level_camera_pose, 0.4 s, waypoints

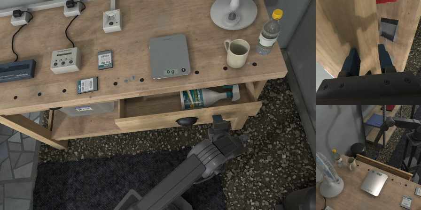R 107 1033 363, -6 53 85, 4 85 -53, 40. Camera 1068, -14 90 40, 99 15 0
R527758341494553585504585447040

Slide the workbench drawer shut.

R525759361493538592503592462041
